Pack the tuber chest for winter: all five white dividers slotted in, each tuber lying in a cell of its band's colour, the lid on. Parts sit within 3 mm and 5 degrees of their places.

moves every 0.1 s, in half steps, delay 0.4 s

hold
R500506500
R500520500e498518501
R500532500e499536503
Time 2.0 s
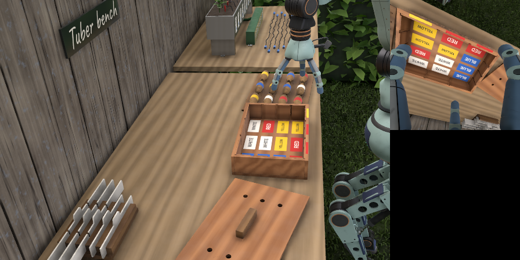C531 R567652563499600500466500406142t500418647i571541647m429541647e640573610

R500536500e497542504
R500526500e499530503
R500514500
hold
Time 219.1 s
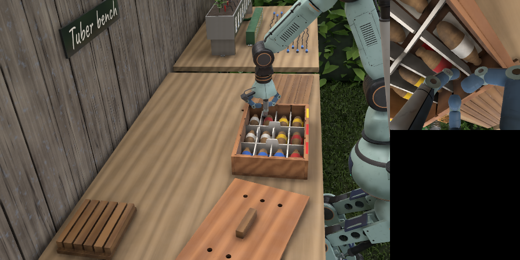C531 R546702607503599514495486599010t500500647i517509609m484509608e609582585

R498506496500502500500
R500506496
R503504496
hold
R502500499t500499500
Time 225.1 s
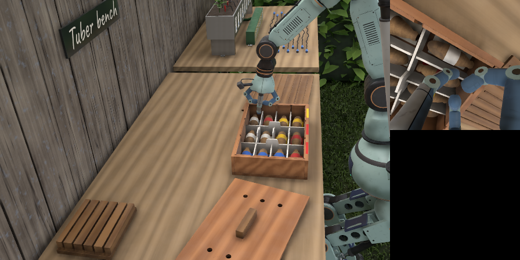C531 R541697607486599503522500598009t500500647i517509609m484509608e615580585

hold
hold
Rt500496502i501501504m499501504
Rt500476507i508505521m492505521
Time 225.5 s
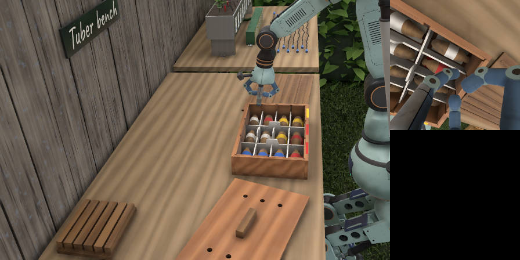C531 R541689607486599503522500598009t500500647i517509609m484509608e619579584

Rt500453508i529517536m471517537
Rt500436501i543525532m457525533
Rt500446495i544526516m455526516
Rt500464491m472516502
Rt500484494i513507498m487507498
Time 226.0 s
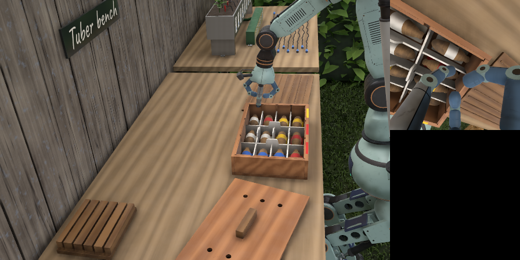C531 R541690607486599503522500598026t500485652i521512623m479512622e619579584

Rm496502499
hold
R498498490t500512500i490494500m510494500
R495498476t500514500
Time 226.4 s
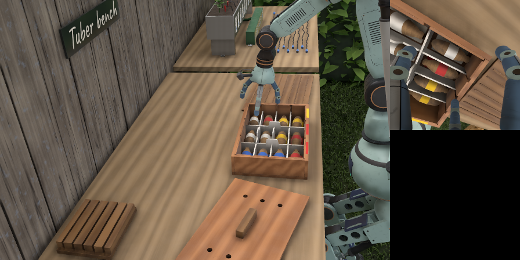C531 R541690607486599503522500598142t500421648i569540647m431540647e619579584

R490498450502496499500i490495500m509495500
R483498417502486499500t500506499i491495499m509495499
R478500393502476499500t500505500i491495500m509495500
R475502381502468499500t500505500i490494500m509495500
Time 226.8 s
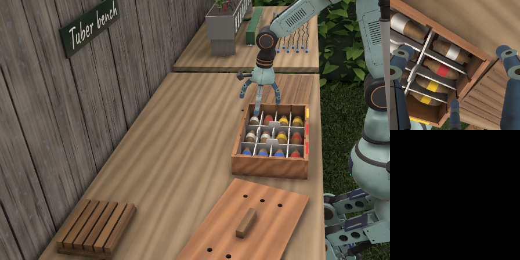C531 R540689606486599503521500598133t500426647i565537647m435537648e619579584

R474502375501464497500t500506500i490494500m510495500
R473502373501462497500t500507500i490494500m510495500
R473502373501462497500t500508500i490494500m510495500
R472500376501462497500t500508500i490494500m510494500
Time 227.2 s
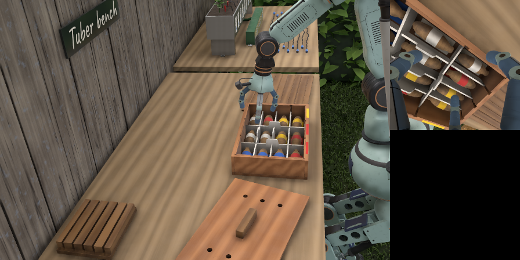C531 R536689583487599503505498600107t500436647i552530647m448530647e618579582

R472500374501462497500t500508500i490494500m510494500
R473502373500462496500t500508500i489494500m510494500
R474502375500462496500t500511500i491495500m510494500
R472502376500462496500t500512500i495497500m505497500
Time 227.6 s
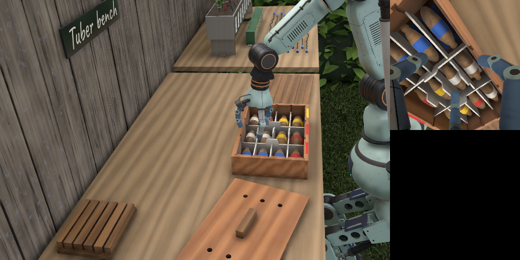C531 R531689559488599502480496598085t500444647i541524647m458525647e611581579

R472502374500462496500t500512500i497498500m504497500
R473502373500462496500t500502500i496498499m504497499
R473500373500462496500t500508497i487492495m514492495
R473500373500462496500t500503499i497498499m504498499
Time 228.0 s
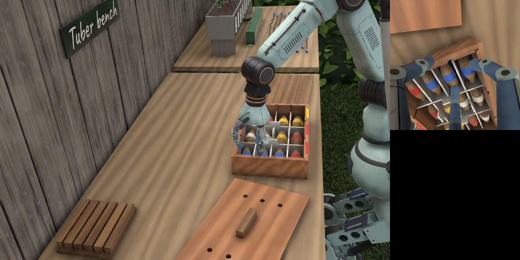C531 R525690531491600501453495588059t500456647i529517647m470518647e600586570

R472502376500462496500t500512497i490494496m511494496
R473502373500462496500t500501501i507504502m493504502
R474510380498470496500
R476524392498480496500t500497502i508505503
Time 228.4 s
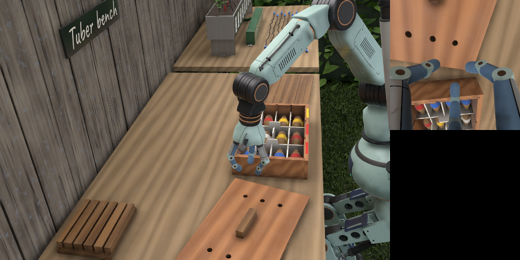C531 R520690503495600500430496571039t500466645i521512644m479512645e589595555

R481534423499488498500t500499501
R490538460
R498528490
hold
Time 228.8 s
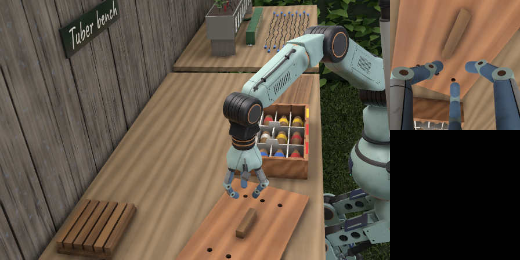C531 R514692476499600500414499551043t500469646i525514646m475515646e580611536

R498502501
hold
hold
R500510500
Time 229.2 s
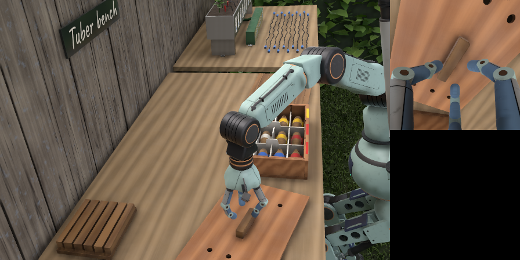C531 R513699468500600500412500548047t500469646i527516647m473516646e576623527

R499522498500498500500
R500536496
R500542496
R505534496
R507518497
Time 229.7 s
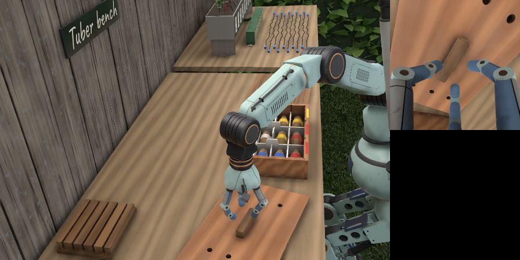C531 R513699468499600500412499548047t500469646i527516647m473516646e576623527

R505508497
R502502499
hold
hold
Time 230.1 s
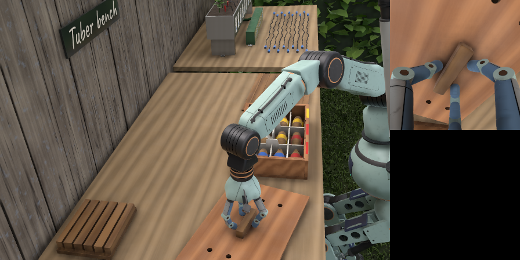C531 R513707467499600500412500547047t500469646i527516647m473516646e575626526

Rt500507503
Rt500508502
Rt500510501
Rt500514498
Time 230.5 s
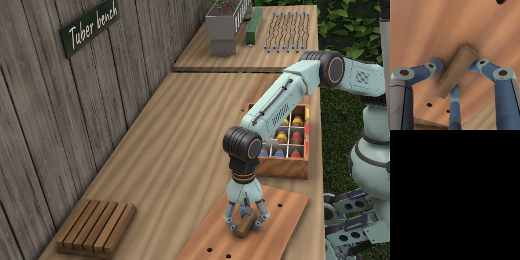C531 R514708466499600500412499547047t500469646i527516647m473516646e575625526

Rt500515497
Rt500516496
Rt500517495i501499500m499499501
Rt500518493i502496500m499496501
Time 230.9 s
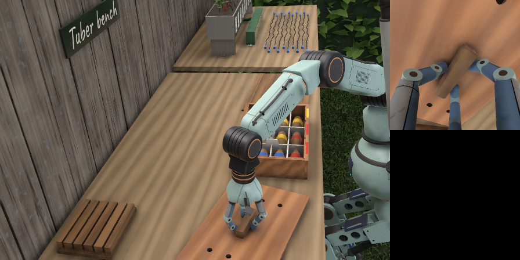C531 R514708466499600500412499547040t500478648i527516647m473516646e575625526

Ri502492499m498492500
Ri502488498m498488499
Ri500487498m500487498
Ri499486498m502486497
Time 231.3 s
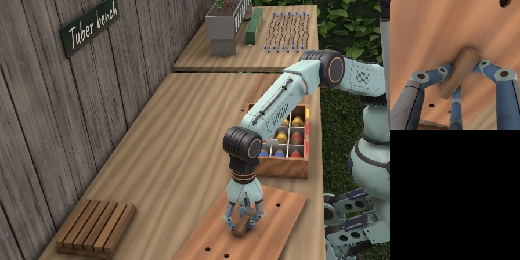C531 R514708466499600500412499547038t500487649i527520647m472520647e575625526

R500498500
R500488500
R500472500
R502440499
R503416501
R504402509
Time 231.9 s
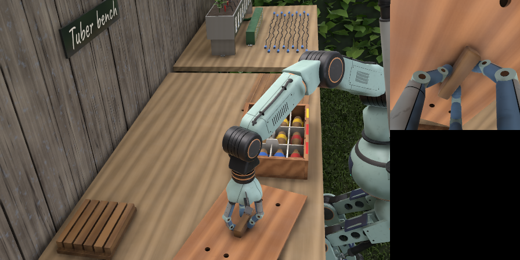C531 R514708467500600500412500547038t500487649i528519647m473519647e575625526

R508406521
R518438553500498500500
R529474584500494500500
R535492598499492498500
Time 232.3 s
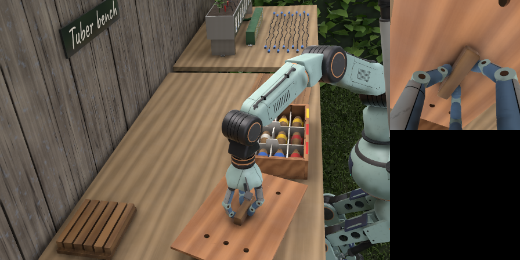C531 R514694467499600500412499547038t500486649i528518647m473518647e577622527

R536498600501492497500
R536500600502492499500
R534498599502492499500
R534498599502492499500
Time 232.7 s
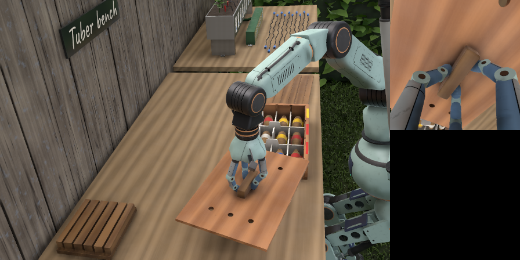C531 R519683483499600499410500544038t500486649i528518647m473518647e584604541

R535498598502492499500
R535498598502490499500
R534496599502490499500
R534498599502492499500
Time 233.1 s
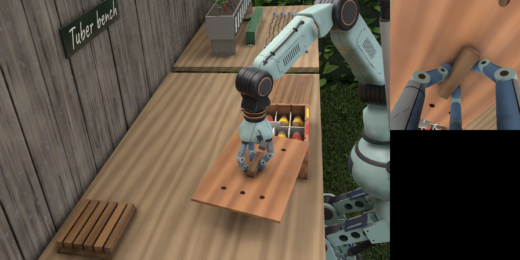C531 R526684502500600500408500539038t500486649i528518647m473518647e590595553

R535498598501492497500
R535498598501492497500
R535498598502492499500
R533498597502490499500
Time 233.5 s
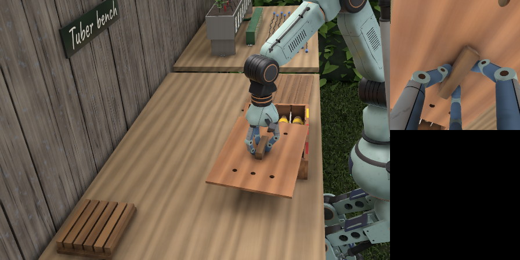C531 R535684527500600500405500532038t500486649i528518647m473518647e602585569

R533498597502490499500
R533498593
R531498589502496499500
R523498569
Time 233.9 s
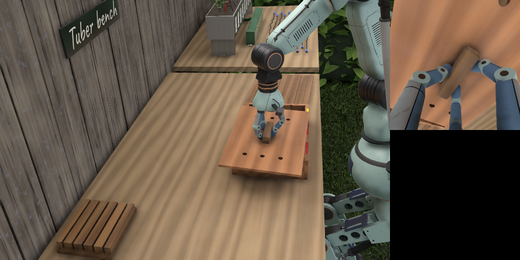C531 R542684549500600500403500525038t500486649i528518647m473518647e614580578

R513498542
R506498517
hold
hold
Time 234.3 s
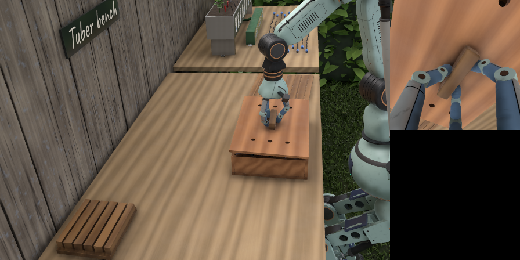C531 R549684568501600500402501521037t500486649i528518647m473518647e623578582

hold
hold
R497502504
R495508504500502500500
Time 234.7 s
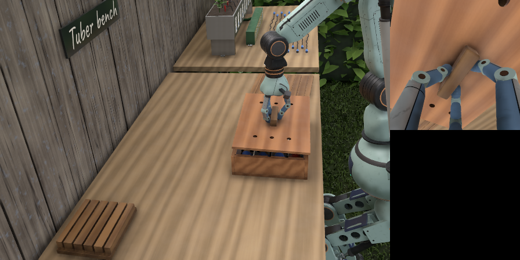C531 R550684570501600501402501521037t500486649i528518647m473518647e624578582

R495510504
R497510504
R498510501
R500510500
R499508498498500501500
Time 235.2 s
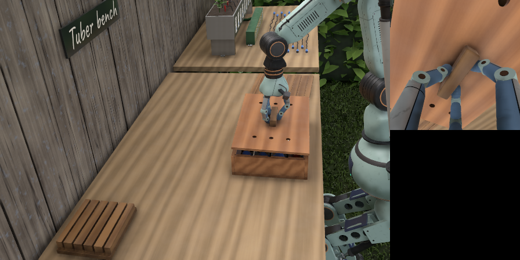C531 R549685571501600501402501522037t500486649i528518647m473518647e622578582

R501506497
R504504498
R506502499497500499500
R504502500498500496500
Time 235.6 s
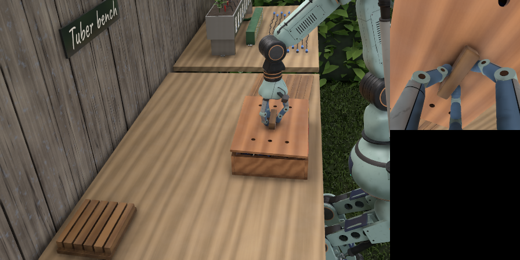C531 R549688571501600501403501522037t500486649i528518647m473518647e621578582

R498504501499500494500
R496506500
R498504501499500498500
R500500500
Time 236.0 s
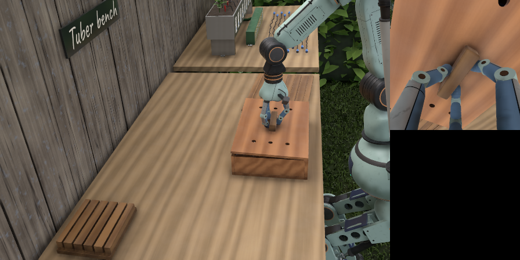C531 R549689571501600499403501522037t500486649i528518647m473518647e621579582

hold
hold
Rt500492498i510506500m490506500
hold
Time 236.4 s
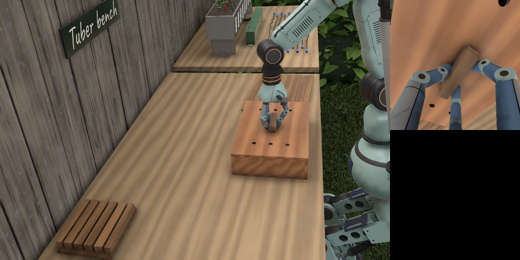C531 R549691571504600499403504522037t500486649i528518647m473518647e618579581

Rt500492498i511506500m489506500
R500502500t500492498i507504500m493504500
Rt500488499i502500500m498500500
Rt500487500i499498500m501498500
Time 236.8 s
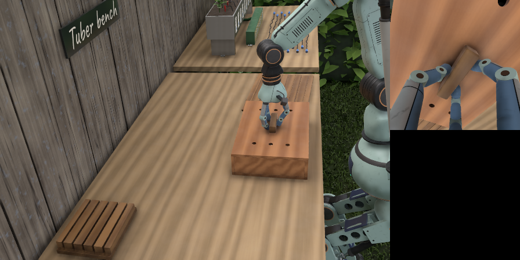C531 R549691571504600499403504522045t500482648i532519647m469520647e618579581

hold
Rt500496500m501498500
hold
Rt500501500
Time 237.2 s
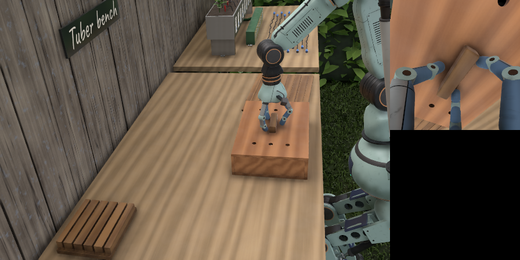C531 R549691571504600499403504522065t500470646i539524647m461524647e618579581

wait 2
R500488500t500484500i507504500m493504500
R500472500t500483500m492504500
R504448500
R512428501m497502500
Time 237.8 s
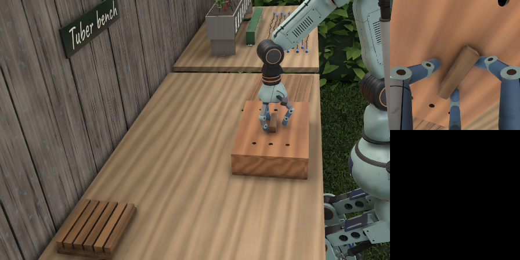C531 R549691571504600499403504522066t500464646i538522647m462522647e618579581

R521420501
R529426502
R525446501
R516468501
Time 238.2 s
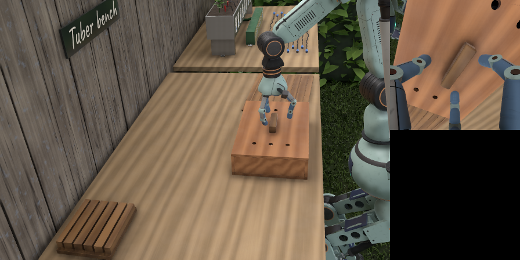C531 R550682571504600499403504522087t500448647i544526647m455525647e622578582

R506486499
hold
R500500500
hold
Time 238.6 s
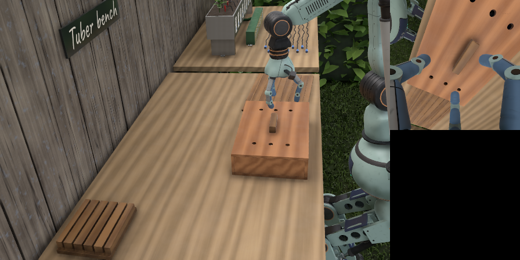C531 R555668571504600499403504522088t500448646i545526647m455526647e635577583

hold
hold
hold
hold
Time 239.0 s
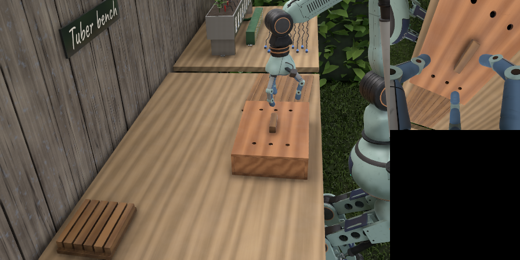C531 R555667571504600499403504522088t500448646i545526647m455526647e635577583

hold
hold
hold
hold
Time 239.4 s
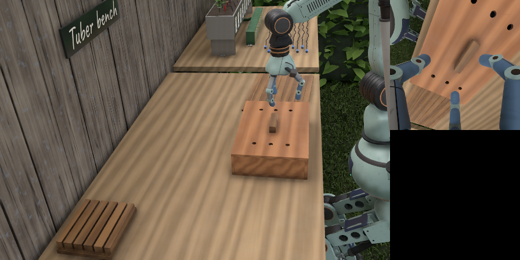C531 R555667571504600499403504522088t500448646i545526647m455526647e635577583

done
